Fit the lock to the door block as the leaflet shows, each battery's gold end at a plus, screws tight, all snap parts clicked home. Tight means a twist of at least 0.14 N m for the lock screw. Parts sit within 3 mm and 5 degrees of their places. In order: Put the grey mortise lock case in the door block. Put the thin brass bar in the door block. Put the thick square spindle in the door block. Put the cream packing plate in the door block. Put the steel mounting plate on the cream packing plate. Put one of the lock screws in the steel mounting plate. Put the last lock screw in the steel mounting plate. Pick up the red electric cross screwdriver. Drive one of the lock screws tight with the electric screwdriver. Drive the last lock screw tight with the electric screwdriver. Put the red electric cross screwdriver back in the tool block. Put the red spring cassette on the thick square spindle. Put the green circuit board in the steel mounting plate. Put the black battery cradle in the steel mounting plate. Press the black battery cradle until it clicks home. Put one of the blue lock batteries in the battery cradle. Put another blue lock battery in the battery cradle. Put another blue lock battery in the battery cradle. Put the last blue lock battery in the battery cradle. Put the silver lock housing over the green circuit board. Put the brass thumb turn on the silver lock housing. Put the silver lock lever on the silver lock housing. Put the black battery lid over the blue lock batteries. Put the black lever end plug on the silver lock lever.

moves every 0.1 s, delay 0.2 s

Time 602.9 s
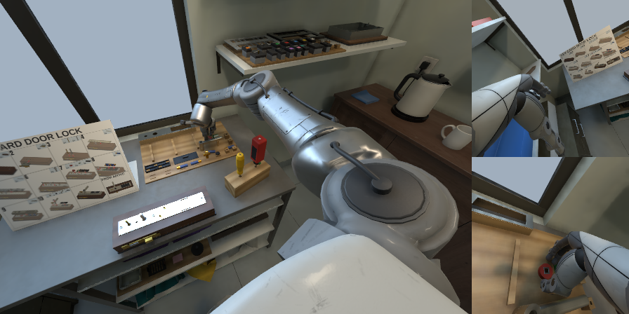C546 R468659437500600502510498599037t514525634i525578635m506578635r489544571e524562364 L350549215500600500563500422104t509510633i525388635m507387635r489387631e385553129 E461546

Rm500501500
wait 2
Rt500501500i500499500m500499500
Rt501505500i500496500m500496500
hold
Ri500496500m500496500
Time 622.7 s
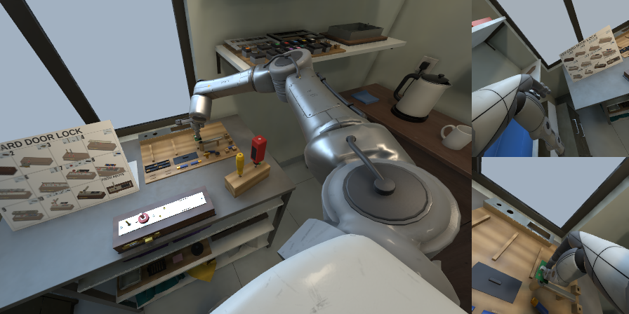C546 R458638415498600503468496595000t517541634i517560635m507549568r489547560e542548368 L350549215500600500563500422104t509510633i525388635m507387635r489387631e385553129 E461546

R485493445t501514495
R486495444499499499500t501514495
R488496444499499499500t500514495
R489498444499499499500t500514495e480498498
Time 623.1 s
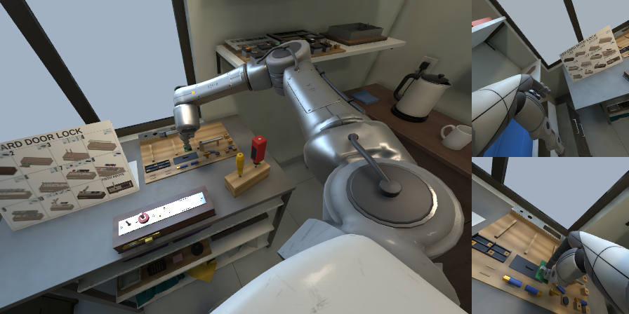C546 R451635392498600503467497594000t517541634i517560635m507549568r489547560e538544367 L350549215500600500563500422104t509510633i525388635m507387635r489387631e385553129 E461546

R489499444t500514495e475498497
R489499443499499499500t500514495
R490500443499498499500t500514495
R491501443t500514495
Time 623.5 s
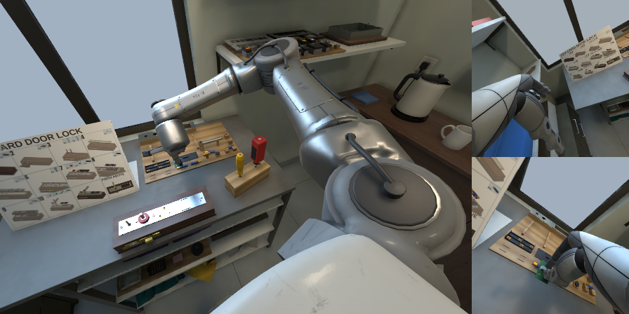C546 R446635368499600503466497594000t517541634i517560635m507549568r489547560e529543366 L350549215500600500563500422104t509510633i525388635m507387635r489387631e385553129 E461546

R492503443t500514495
R493503444500499500500t500514495
R494503445t500514495
R497504448t500514495
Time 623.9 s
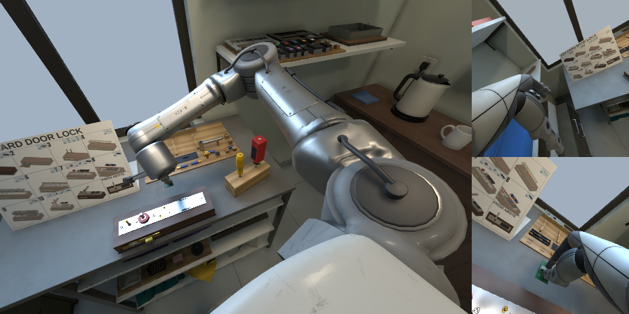C546 R442635345499600503464497593000t517541634i517560635m507549568r489547560e516546364 L350549215500600500563500422104t509510633i525388635m507387635r489387631e385553129 E461546

R501506458t500514495
R504507470t500514495
R504508485t500514495
R503509495t500514495
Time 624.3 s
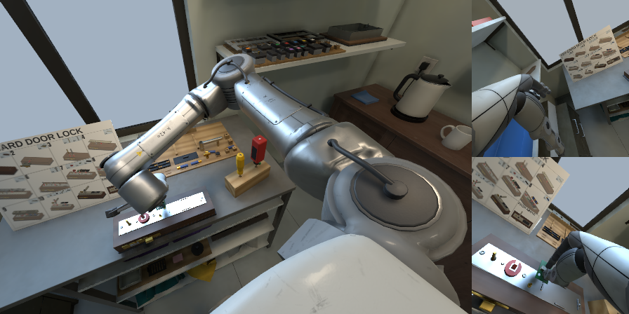C546 R442638327499600503464497593000t517541634i517560635m507549568r489547560e505551359 L350549216500600500563500422104t509510633i525388635m507387635r489387631e385553129 E461546

R502506499499499500500t500514495
Rt500514495
R501499500t500514495
Rt500514495i502486495
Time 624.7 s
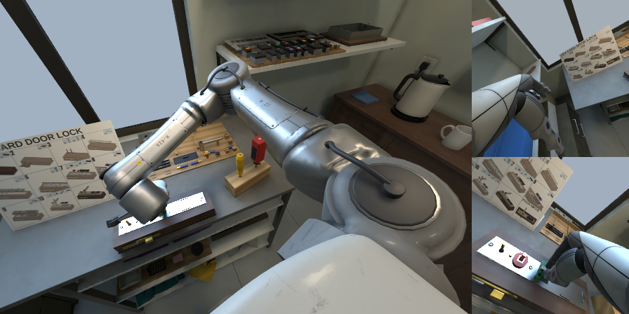C546 R442641325499600502463498593000t517541634i517560635m507549568r489547560e504553359 L350549216500600500563500422104t509510633i525388635m507387635r489387631e385553129 E461546

Rt500514495
Rt500514495
Rt500514495
R502499501t500514495
Rt500514495
Rt500514495
Rt500514495
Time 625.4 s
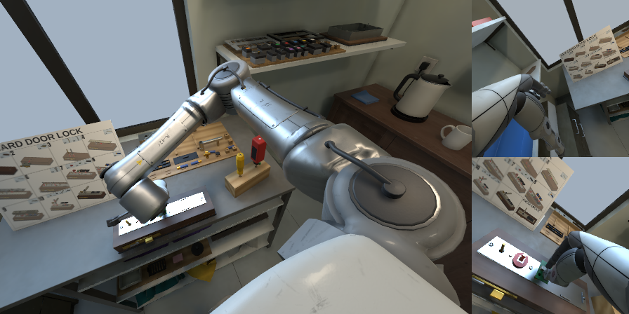C546 R442640326499600502463498593000t517541634i517560635m507549567r489547560e505553359 L350549216500600500563500422104t509510633i525388635m507387635r489387631e385553129 E461546

Rt500514495
R501501500t500514495
R501502500499500499500t500514495
R501504500t500514495
R501506500t500514495
R502507499t500514495
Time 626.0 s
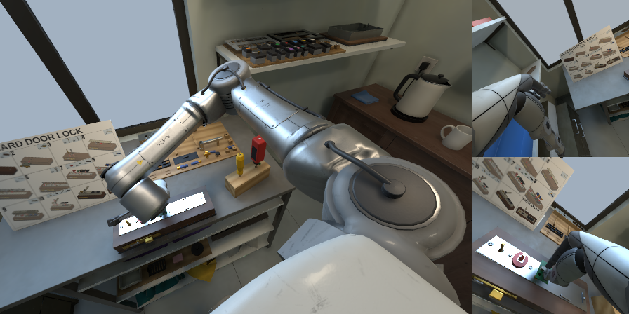C546 R442641326500600501463499593000t517541634i517560635m507549567r489547560e505554359 L350549216500600500563500422104t509510633i525388635m507387635r489387631e385553129 E461546

R502505499t500514495
R501503500t500514495
Rt500514495
Rt500515495
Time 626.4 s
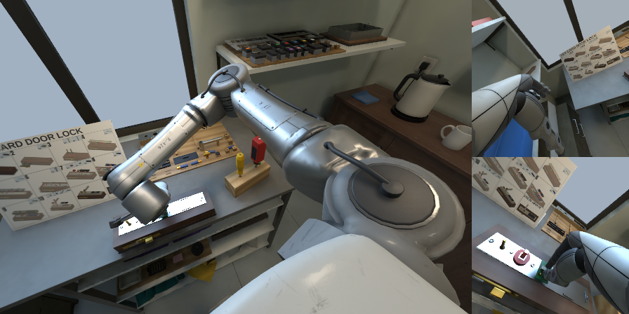C546 R442644326500600501463499593000t517541634i517560635m507549567r489547560e504555359 L350549216500600500563500422104t509510633i525388635m507387635r489387631e385553129 E461546

Rt500515495
Rt500515495
Rt500508498i501493498
Rt500501500i500501500
Rt500500499
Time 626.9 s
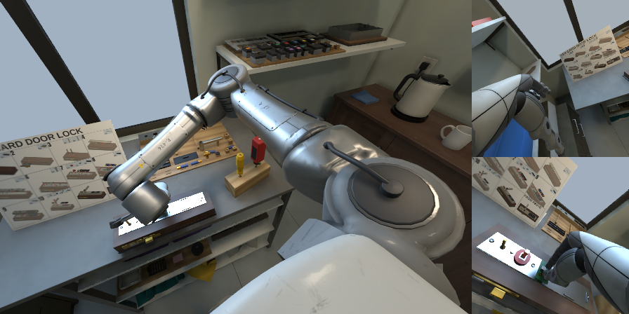C546 R442644326500600501463499593000t517541634i517559635m507549567r489547560e504555359 L350549216500600500563500422104t509510633i525388635m507387635r489387631e385553129 E461546

Rt500500499i500501500
Rt500500499i500501500
Rt500499500i500502500
Rt499496500i499506500m500500501
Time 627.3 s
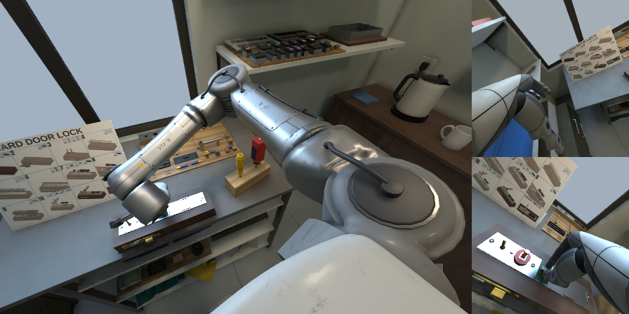C546 R442644326500600501463499593000t517539634i518561636m507549567r489547560e504555359 L350549216500600500563500422104t509510633i525388635m507387635r489387631e385553129 E461546

Rt499494500i498508500m500500502r500498505
Rt499496500i498508500m500499508
Rt500499500i498508500m500499505r500499506
R502495500m500499507r500499506
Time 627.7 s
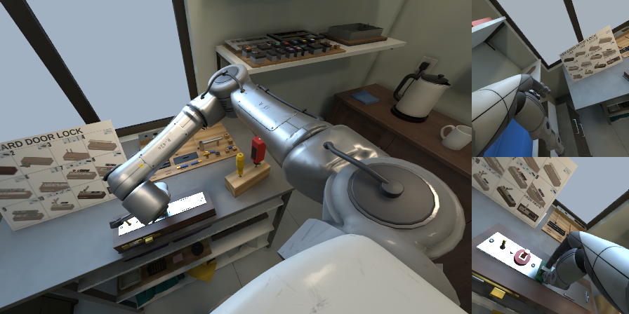C546 R442644326500600501463499593007t516534634i517565635m507548569r489545563e504555359 L350549216500600500563500422104t509510633i525388635m507387635r489387631e385553129 E461546

R501487500i500499500m500500506r500499505
R501486499i500497500r500499504
R501492499
Ri500498500
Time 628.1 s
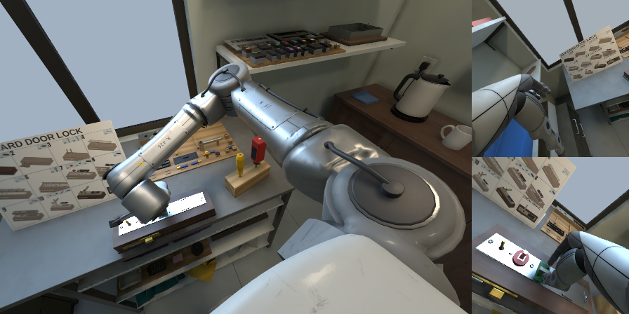C546 R442641326500600501463499593008t516534634i516570635m507547578r489544570e505553359 L350549216500600500563500422104t509510633i525388635m507387635r489387631e385553129 E461546

hold
hold
Rt500499501i500502501m499500502
Rt498490502i500513503m499501511
Rt496474502i503528503m498513536
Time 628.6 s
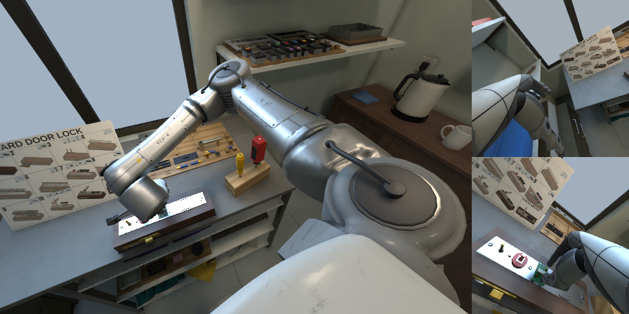C546 R442640326500600501463499593008t516534634i516568635m507547580r489544571e505553359 L350549216500600500563500422104t509510633i525388635m507387635r489387631e385553129 E461546

Rt494463499i506535499m498545550
Rt495467497i505529497m499560541
Ri506517497m502548518
Rt499492498i504508498m502526502
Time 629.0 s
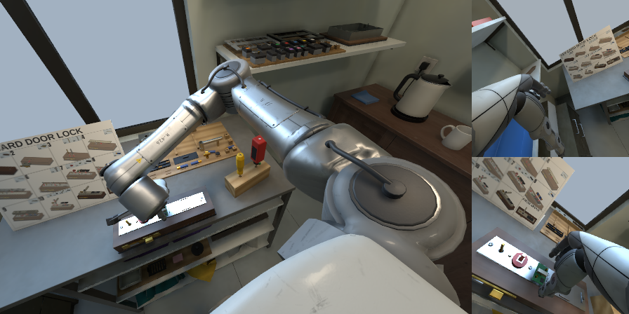C546 R442640326500600501463499593082t510498635i521605637m504587633r489544571e505553359 L350549216500600500563500422104t509510633i525388635m507387635r489387631e385553129 E461546

hold
hold
R500495505t501505501i501499500m500495500
R497492511t501508501i501496500m500491501
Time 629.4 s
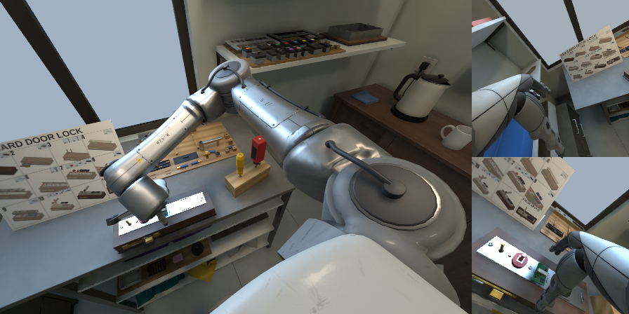C546 R442640326500600501463499593104t509490633i525610636m506613635r489544571e505553359 L350549216500600500563500422104t509510633i525388635m507387635r489387631e385553129 E461546

R494492521500499500500t502510500i500494499m500488500
R490494531t502510500i500496499m500489500
R486496542t502509500i500497498m500489500
R484497548501499501500t502509500i500496499m500490500
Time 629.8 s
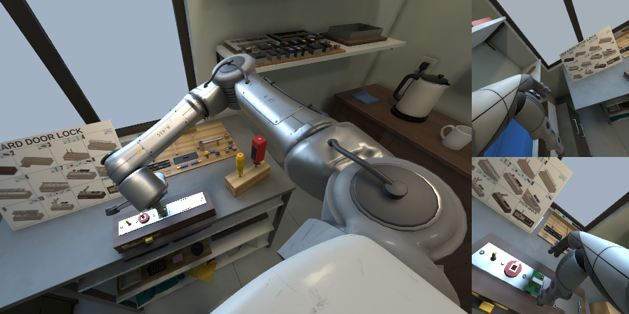C546 R439638334500600501462499592083t511502634i525601636m506600635r489544571e508549361 L350549216500600500563500422104t509510633i525388635m507387635r489387631e385553129 E461546

R484499551t502510500i500493500m500489500
R483501552t502510500i500490500m500489500
R483504552500499501500t501509500i500489500m500495500
R483505551t500503500i500490500m501496500
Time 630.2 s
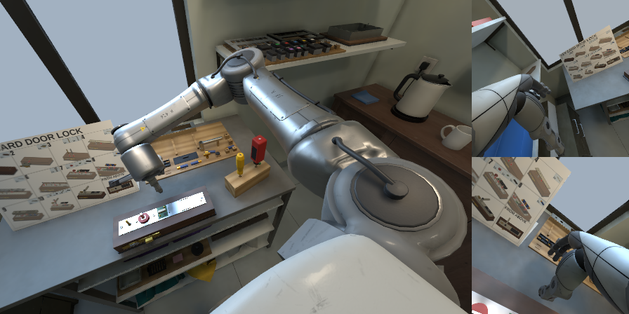C546 R431638355500600501461499592060t513514634i525594636m506586636r489544571e513548362 L350549216500600500563500422104t509510633i525388635m507387635r489387631e385553129 E461546

R484507551501499501500t500502500i500496500
R484509551t500502500i500496500m500498500
R484513548501499502500t500503500m500498500
R486516543t500500499m499500500
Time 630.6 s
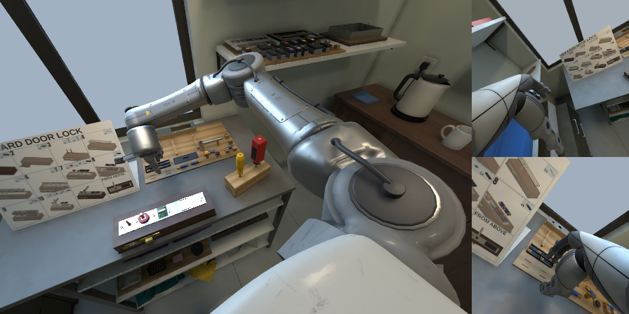C546 R424641377501600501460499592049t513518634i525585636m507582635r489544571e512551362 L350549215500600500563500422104t509510633i525388635m507387635r489387631e385553129 E461546

R490518532t500501500i500499500
R494518519m500501500
R498515508t500500501
R500512501
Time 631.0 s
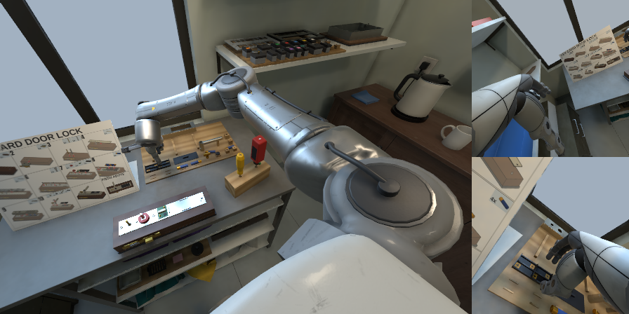C546 R419648391500600501459499591047t514520634i525583636m506582636r489544571e508559360 L350549215500600500563500422104t509510633i525388635m507387635r489387631e385553129 E461546

hold
R501501499
hold
hold
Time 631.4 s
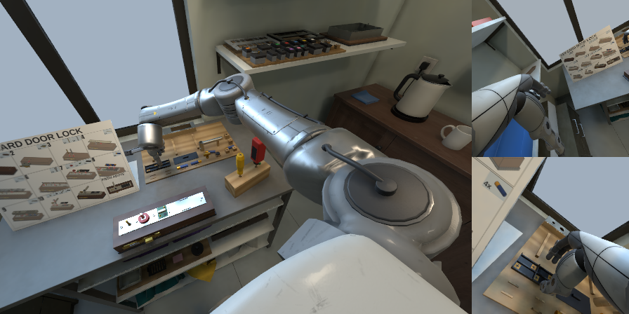C546 R418651391499600502459498591047t513519635i525583636m507582636r489544571e507561359 L350549215500600500563500422104t509510633i525388635m507387635r489387631e385553129 E461546

R501502499501499500500
R501506499
R501510499
R502512499
R502513500
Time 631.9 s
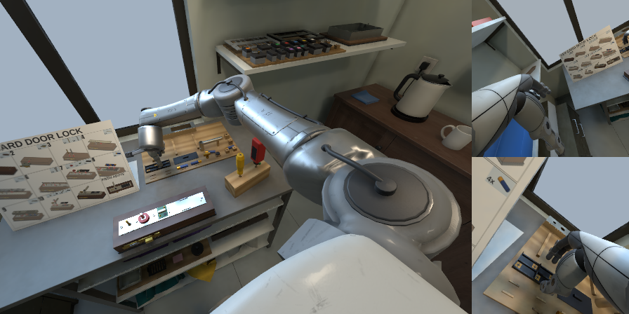C546 R418654391499600503458497591047t513519635i525583636m507582636r489544571e507562359 L350549215500600500563500422104t509510633i525388635m507387635r489387631e385553129 E461546

R502512500
R501508500
R501505500
hold
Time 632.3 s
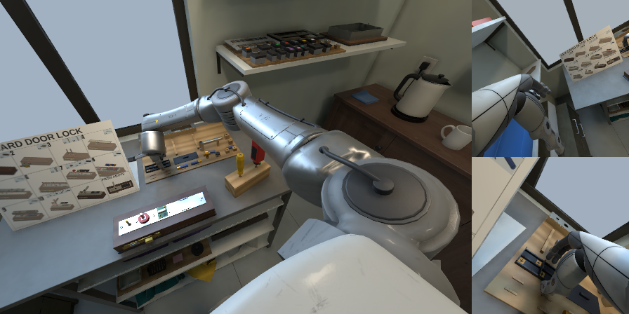C546 R418659391499600503458497591047t513519635i525583636m507582636r489544571e506566358 L350549215500600500563500422104t509510633i525388635m507387635r489387631e385553129 E461546

hold
hold
Rt500503500i500497500m500498500
Rt501506500i500494500m500495500
Rm500495500
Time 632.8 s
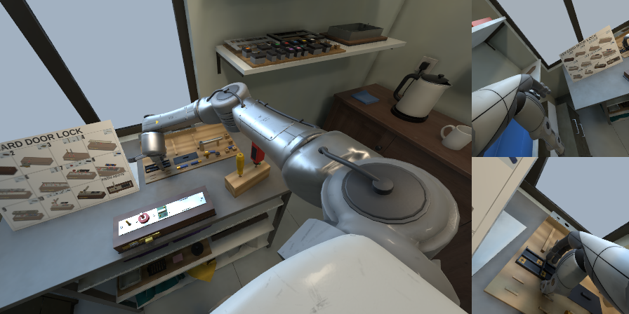C546 R418659392499600503458497591046t513520635i525582636m507582636r489544571e505566358 L350549215500600500563500422104t509510633i525388635m507387635r489387631e385553129 E461546

Rt501506500i500494500m500495500
Rt501506500i500494500m500495500
Rt500502500i500499500m500495500
Rt501504499i500498499m500499499
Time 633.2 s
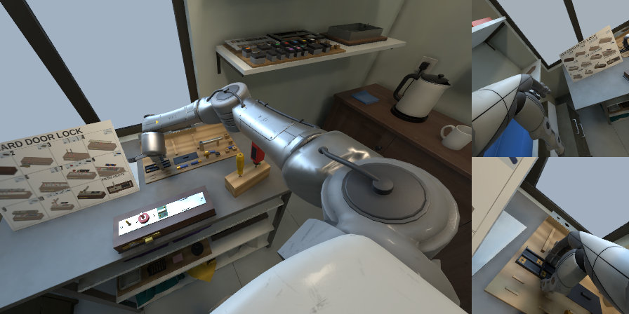C546 R418659391499600502458497591037t514523635i525575636m507576636r489544571e505566358 L350549215500600500563500422104t509510633i525388635m507387635r489387631e385553129 E461546

Rt501509498i500496499m500498499r500500499
Rt501514497i500494498m500496498r500500497
Rt501515497i499493499m500495499
Rt501514497m500494498r500500497
Rt501514497r500500497
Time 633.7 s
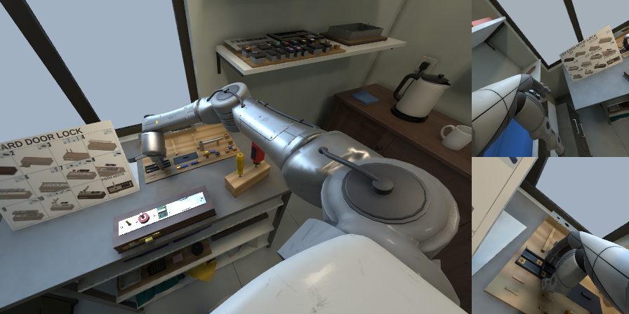C546 R418659391499600502458497591035t514524634i526575635m507575635r489544569e505566358 L350549215500600500563500422104t509510633i525388635m507387635r489387631e385553129 E461546

Rt501514497r500500497
Rt501514497r500500497
Rt501514497r500501497
Rt501514497r500501497
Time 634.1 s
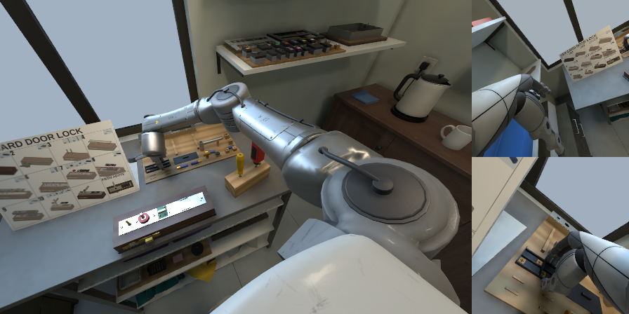C546 R418659391499600503458497591035t514524634i526575636m507575635r489544565e505566358 L350549215500600500563500422104t509510633i525388635m507387635r489387631e385553129 E461546

R502494500t501513497r500501497
R503488498t501513497
R508481492t501513497r500501498
R514478483t501513497
